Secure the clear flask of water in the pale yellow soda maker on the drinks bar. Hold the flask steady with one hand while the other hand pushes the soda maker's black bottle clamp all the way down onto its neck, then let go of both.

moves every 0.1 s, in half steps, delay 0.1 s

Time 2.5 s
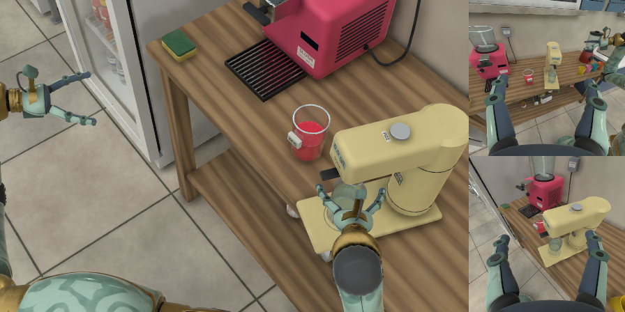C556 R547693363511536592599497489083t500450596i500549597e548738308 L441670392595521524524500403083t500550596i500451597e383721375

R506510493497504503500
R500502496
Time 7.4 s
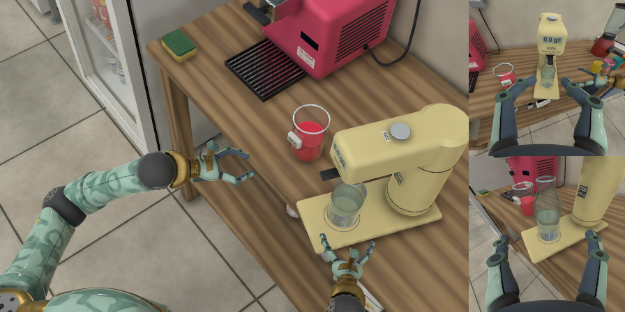C556 R555756372515528595599500484083t500450596i500549597e515785295 L505716392592528528529500404027t500521596i500483596e417742381

R503542523504500498500 L574534505
R501530517504500498500 L553524506
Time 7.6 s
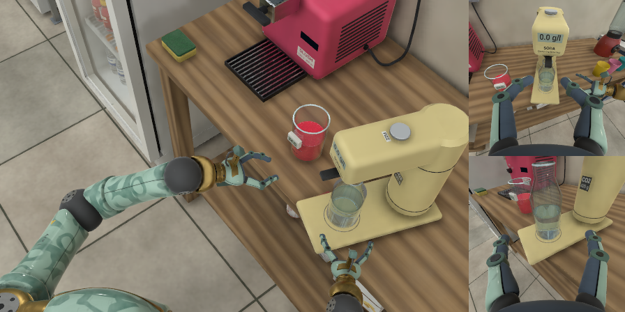C556 R557764375516526595599500484083t500450596i500549597e512787297 L518722392591530529530500405031t500521597i500480597e425742379

R500518511 L532514504501498502500
R498506505 L513508501
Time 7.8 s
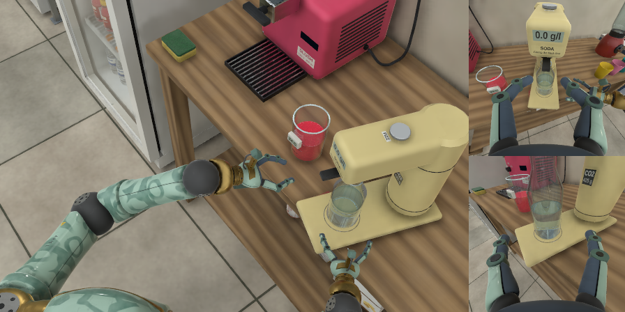C556 R557768377516525596599500484083t500450596i500549597e510787298 L524725393591530529530500405031t500521597i500479597e430742378

R498500501
L497498499
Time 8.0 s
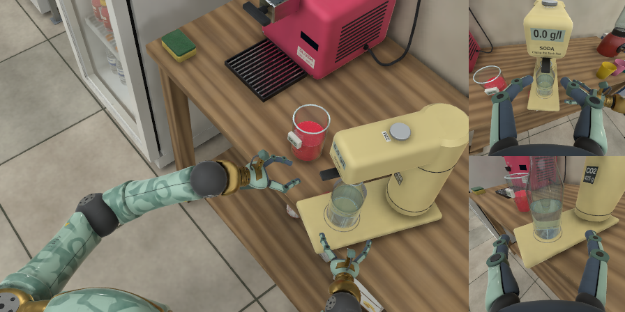C556 R557769378516525596599500484083t500450596i500549597e510787298 L526726393590531530531501405031t500521597i500479597e431742377

hold
R498498501 Lt500495500i500505500
R502502519 L503500501
